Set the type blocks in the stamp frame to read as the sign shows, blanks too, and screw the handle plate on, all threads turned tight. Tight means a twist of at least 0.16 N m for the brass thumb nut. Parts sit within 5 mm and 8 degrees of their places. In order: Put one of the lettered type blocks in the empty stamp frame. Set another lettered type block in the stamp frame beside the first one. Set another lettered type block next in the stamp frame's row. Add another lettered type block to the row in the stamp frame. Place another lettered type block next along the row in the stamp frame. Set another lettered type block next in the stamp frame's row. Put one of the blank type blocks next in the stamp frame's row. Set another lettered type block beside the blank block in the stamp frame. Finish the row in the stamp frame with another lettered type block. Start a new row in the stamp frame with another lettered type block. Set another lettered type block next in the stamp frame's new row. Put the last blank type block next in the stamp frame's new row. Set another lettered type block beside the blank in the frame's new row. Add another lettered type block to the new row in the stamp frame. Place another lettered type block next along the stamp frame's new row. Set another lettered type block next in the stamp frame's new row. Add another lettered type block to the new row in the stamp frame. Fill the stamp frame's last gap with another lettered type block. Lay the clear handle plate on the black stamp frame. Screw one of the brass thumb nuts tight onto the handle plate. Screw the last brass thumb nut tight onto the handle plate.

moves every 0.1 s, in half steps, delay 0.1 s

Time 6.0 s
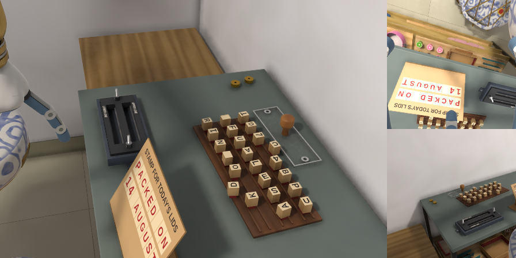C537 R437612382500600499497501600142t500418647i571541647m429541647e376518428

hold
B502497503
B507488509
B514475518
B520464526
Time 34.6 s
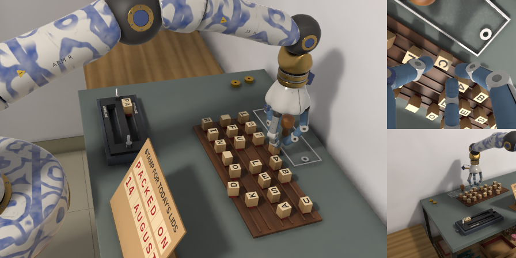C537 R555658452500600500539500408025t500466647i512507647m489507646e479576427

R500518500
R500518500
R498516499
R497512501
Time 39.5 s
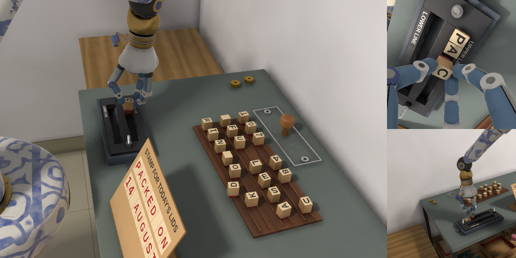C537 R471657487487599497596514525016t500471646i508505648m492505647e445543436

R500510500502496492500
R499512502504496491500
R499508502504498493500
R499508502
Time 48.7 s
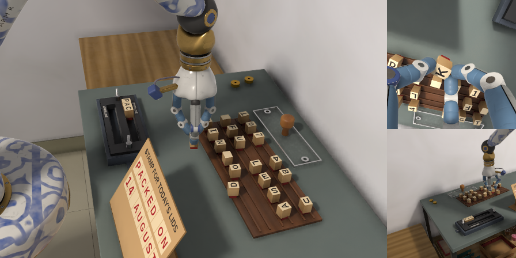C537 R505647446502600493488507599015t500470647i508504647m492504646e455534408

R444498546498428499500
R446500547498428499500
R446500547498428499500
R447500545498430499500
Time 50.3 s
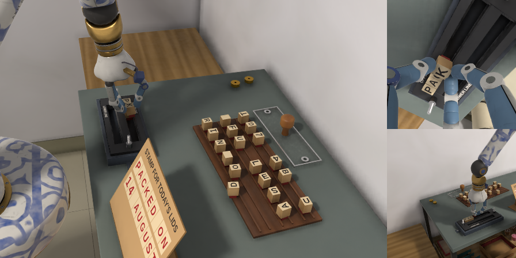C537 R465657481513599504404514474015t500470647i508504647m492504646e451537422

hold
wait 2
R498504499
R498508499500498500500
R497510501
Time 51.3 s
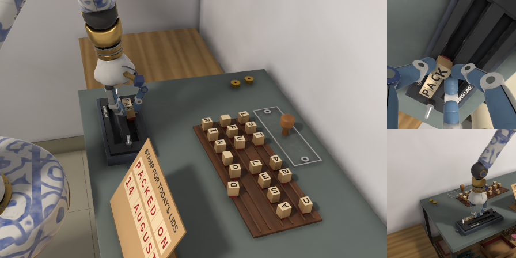C537 R465660481513599504404514474015t500470647i508504647m492504646e451538423

R498502499
R498502499501500503500
R500504500500500504500
R502504501498500508500
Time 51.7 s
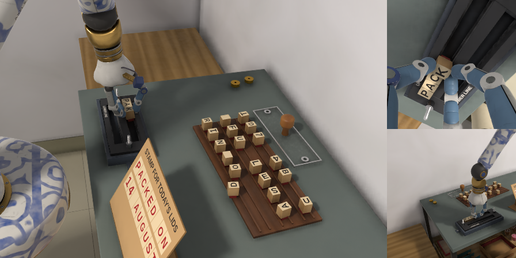C537 R464660481512599505404513474015t500470647i508504647m492504646e452538423

R503504504497500512500
R505506504497500514500
R505506504497500514500
R503506504497500512500
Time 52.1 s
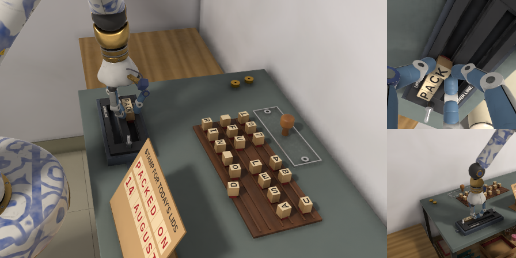C537 R465662482504600503404505474015t500470647i508503647m492504646e457541423

R502504501
hold
R500500500
hold
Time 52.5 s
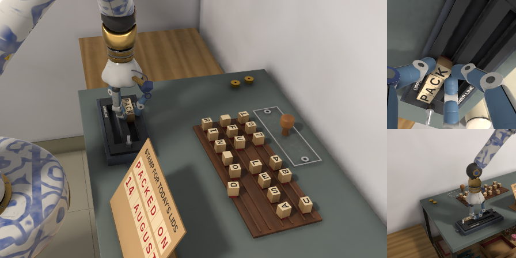C537 R465663482499600501404499474015t500470647i508503647m492504646e460544422

Rt500495500i503501500m497501500
hold
Rt500496499
Rt500496499i503502500m498502500
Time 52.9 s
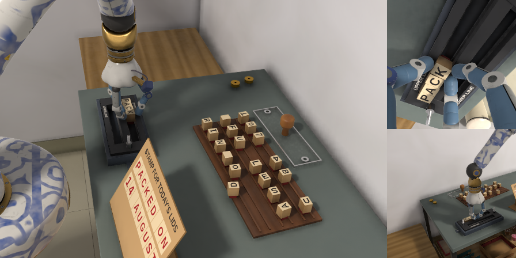C537 R465663482499600501404499474019t500466647i509504647m491504646e460544422

Rt500498500i501501500m498502500
Rt500500501m498502500
Ri500501500
Rt500502500
Ri501501500
hold
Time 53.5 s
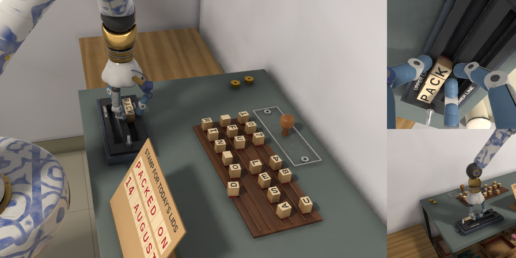C537 R465663482499600501404499474025t500465647i511506647m488507646e460544422

Rt500501500
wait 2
R501488498
R504474497
R520460487500506500500
R542452474500516500500
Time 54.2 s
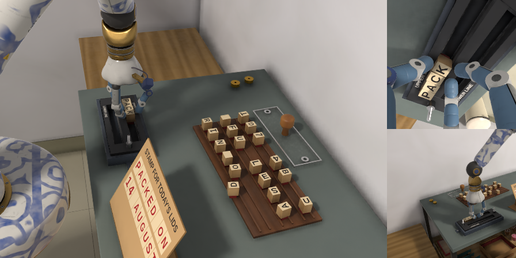C537 R465661482499600501404499474025t500466647i512506647m488507646e459543421

R562460459500530500500
R575476452499540502500
R581490448499544502500
R581498448498546499500
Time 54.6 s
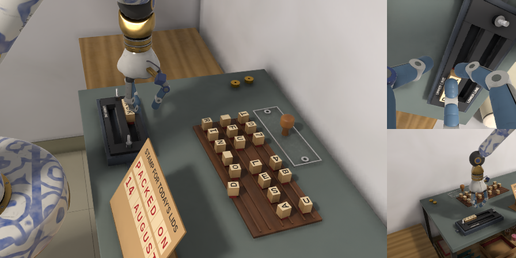C537 R478652474499600501400499494025t500466647i512506647m488507646e459539412

R578498449498546499500
R578500449498546499500
R581500448498546499500
R581500448498546499500
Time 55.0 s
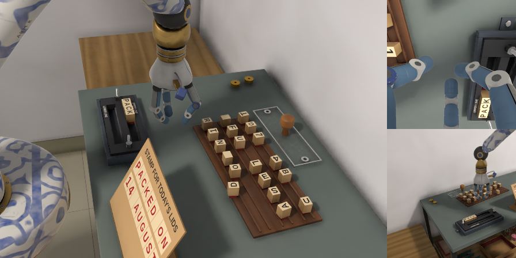C537 R496651462499600501404499529025t500466647i512506647m488507646e462539406

R578500449500546500500
R578500449500546500500
R581500448498546499500
R580500450498546499500
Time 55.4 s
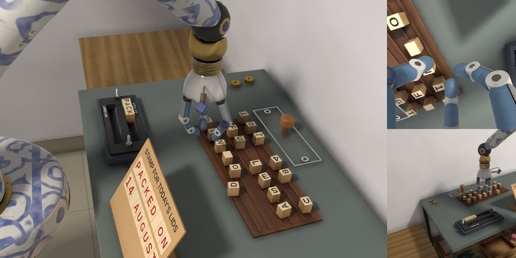C537 R511651452499600501418499558025t500466647i512506647m488507646e467543402

R581500448498546499500
R580500450499546497500
R578508449499540497500
R575518452500530500500
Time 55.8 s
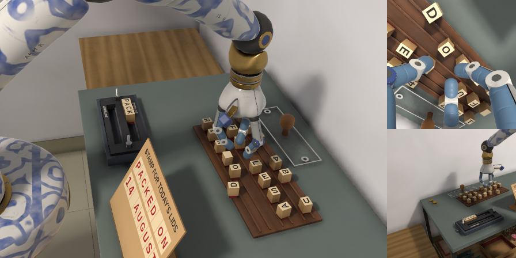C537 R532652439500600500448500585025t500466647i512506647m488507646e473548400

R549528468500518500500
R520530486
R504518497
hold
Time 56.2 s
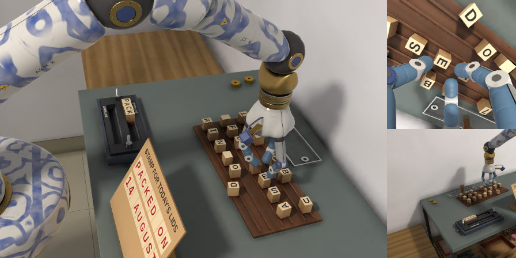C537 R543657431499600500461499592025t500466647i512506647m488507646e479556398

hold
hold
hold
R500508500
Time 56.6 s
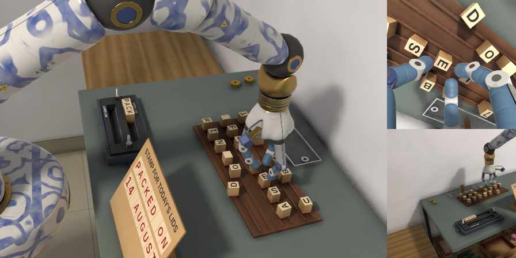C537 R543658431500600500461500592025t500466647i512506647m488507646e479556398

R500518500
R500520500
R500516500
R500512500
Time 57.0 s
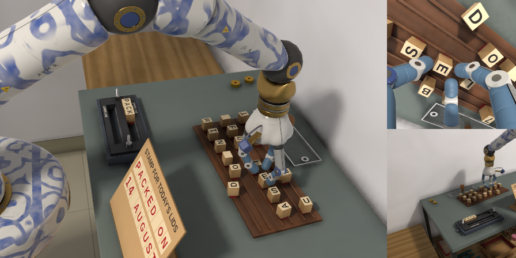C537 R543661431500600500461500592025t500466647i512506647m488507646e480558399

R500508500
R500504500
hold
hold
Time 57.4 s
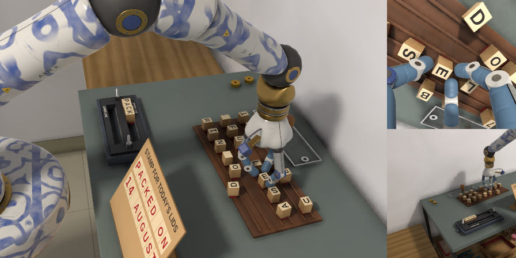C537 R543663431500600500461500592025t500466647i512506647m488507646e481559399

Rt500506500i497499500m503499500
hold
hold
Ri497499500m502499500
Rt500503499i498498500m502498500
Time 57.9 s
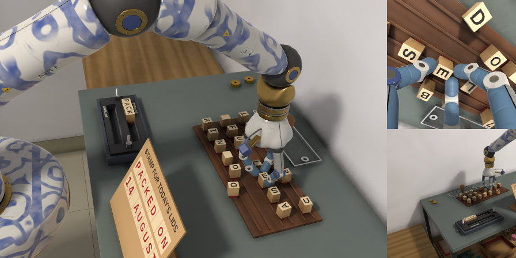C537 R543663431500600500461500592019t500471647i510506647m490506646e481559399

Rt500504498
Ri498497500m502497500
Rt500505498i498496499
Ri497495498m502496499
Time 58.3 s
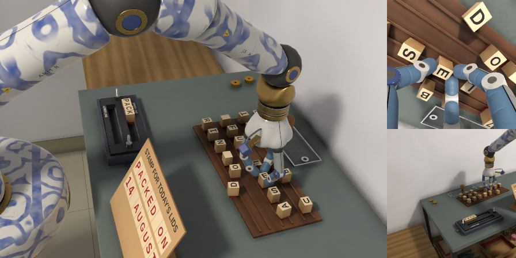C537 R543663431500600500461500592017t500471646i509506648m491506647e481559399

Ri496494497
hold
hold
R500490500
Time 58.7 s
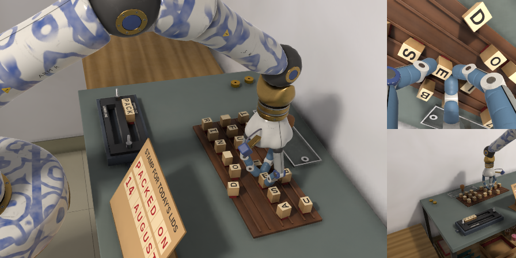C537 R543663431500600500461500592016t500471646i508505648m491505647e481559399

R500476500
R495456502
R488440507500504500500
R461440525498520499500
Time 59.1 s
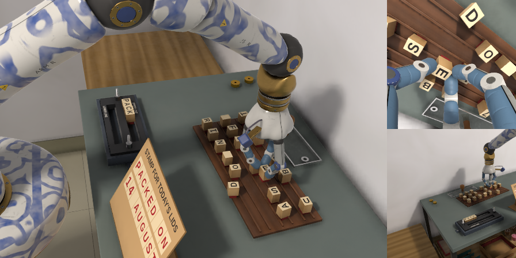C537 R542656432500600500461500592016t500471646i508505647m491505647e479556398

R434452543496538500500
R423470553493552501500
R420486554493560501500
R420494554495562502500
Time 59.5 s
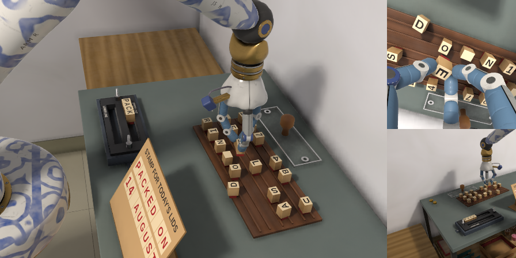C537 R528647441500600497492503600016t500471646i508505647m491504647e469545404

R420498554495562502500
R421500552495562502500
R420500554494562504500
R420500554496562505500
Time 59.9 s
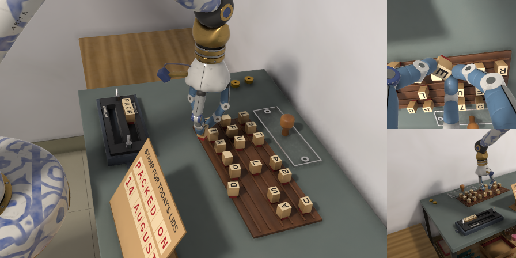C537 R512647452498600494533506594016t500471646i508505647m491504647e460539413

R420500554496562505500
R421498552496562505500
R421500552497562505500
R421504552497562505500
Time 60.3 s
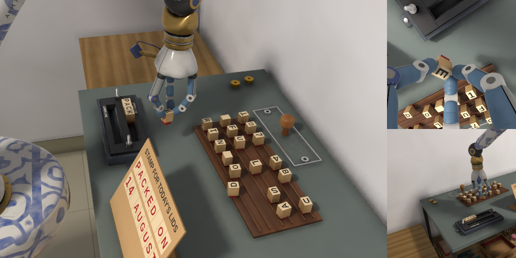C537 R495647464493600493572510569016t500471646i508505647m491504647e452537421

R423510552497560505500
R431526546498546504500
R443542539499530502500
R467544522501516503500
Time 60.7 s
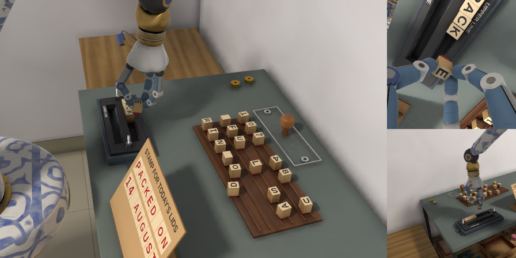C537 R476651477488599496594513530016t500471646i508505647m491504647e446537428

R490534506
R500518500
hold
hold
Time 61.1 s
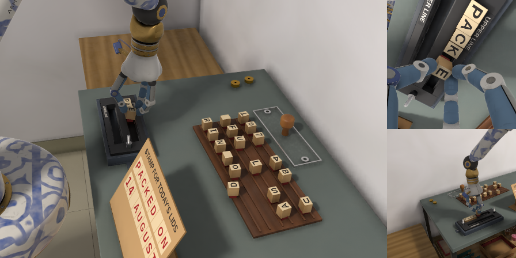C537 R473657479486599497596514526016t500471646i508505647m491504647e447540432

hold
R500502500499496497500
R498506504502492492500
R497508505503488488500
R497508505501488489500
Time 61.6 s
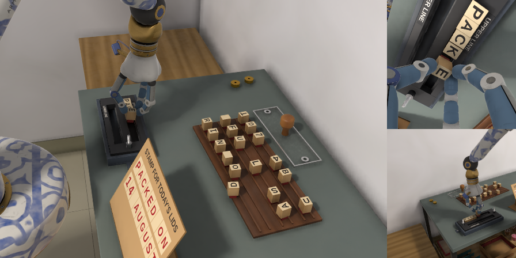C537 R473658479488599497595512528016t500471646i508505647m491504647e446540432

R498508504
R499508502501498498500
hold
R500502500
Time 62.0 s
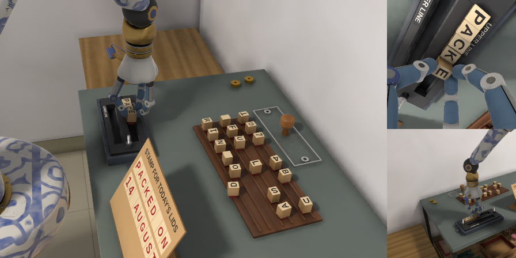C537 R473660480494600497594507534016t500471646i508505647m491504647e444540433

R502504501
R502504501
R500504500500500496500
R497504501503500490500
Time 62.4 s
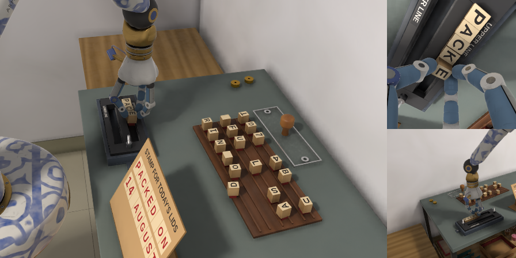C537 R473661480494600497594506534016t500471646i508505647m491504647e445540434

R495506502504500487500t500502500i499499498m500502499
R495506502503500486500t500503501i499499499m499503500
R495506502502500487500t500505500i499499499m499504500
R496506500503500490500t500506499i498498499m499501500
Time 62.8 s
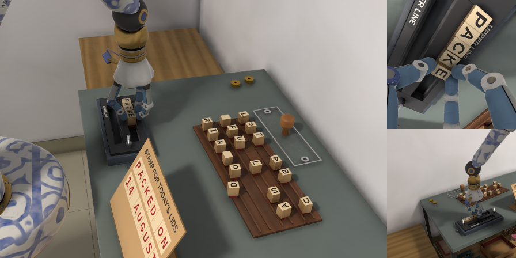C537 R473662480503600499594497534017t500470647i508505647m491505647e440539435

R498504499503500495500t500507498i498497499m500499500
Rt500506498i497495498m501498500
hold
hold
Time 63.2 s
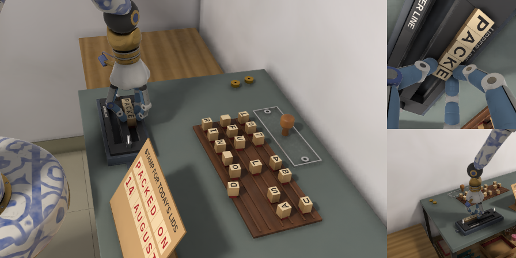C537 R472663481507600501594493534016t500472647i507506647m491506647e438538435

Rt500495500i503501500m497500500
Rt500496499
hold
R500500500t500496499i503502500m498501500
Rt500494500i501501500
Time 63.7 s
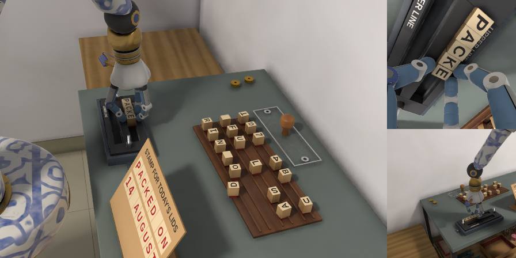C537 R472663481507600501594493534021t500469646i509506647m489506647e438538436

hold
Rt500499501i501500500
Rt500502501m501500500
Rt500503501
Rt500504501
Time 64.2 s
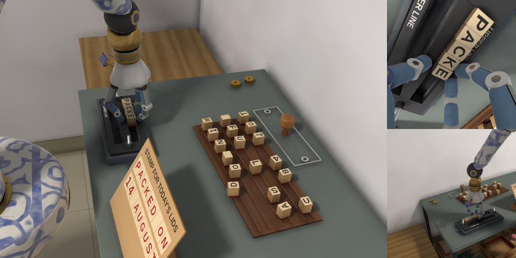C537 R472663481507600501594493534026t500464647i511507647m488507647e438538436

Rt500504500
hold
R500500500t500501499
R500490500t500498499
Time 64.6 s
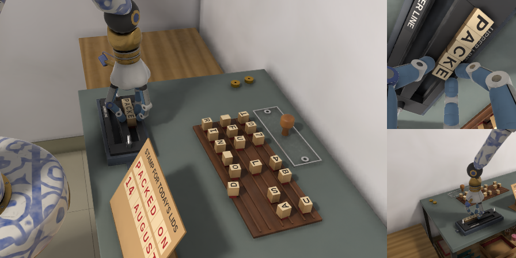C537 R472662481507600501594493534023t500468647i511507647m489507647e438538435

R504478497t500496499
R516462486t500497500
R534452472500504500500
R560460451499508502500t500501501i500499500
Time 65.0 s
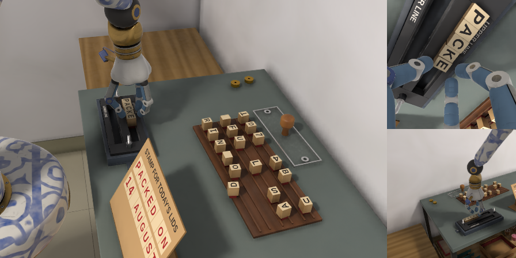C537 R473659480508600501594493534025t500466646i512507647m489507647e438536432

R582474433498510504500t500501500
R593488423500512504500
R592496421501512503500
R591500420499512502500
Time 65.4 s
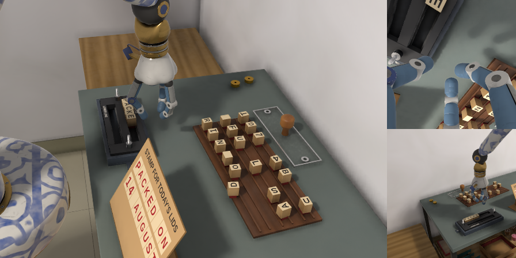C537 R490652466505600500596495527024t500466647i512507647m489507647e444534424

R588500421498514504500
R588500416500514504500
R584500414501512503500
R582500411499512502500
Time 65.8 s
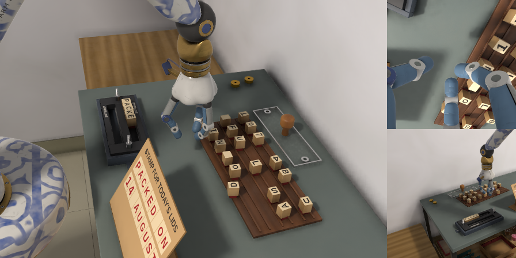C537 R509652447502600500598498517024t500466647i512507647m489507647e454536417

R577502411499512502500
R567510417502510501500
R557520430500508500500
R535528457
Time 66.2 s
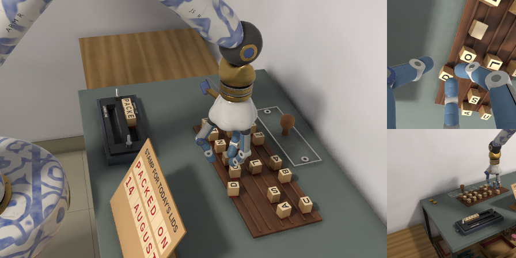C537 R526653428500600500600500509024t500466647i512507647m489507647e463541409

R512528484
R502516496
R500504500500500500500
hold
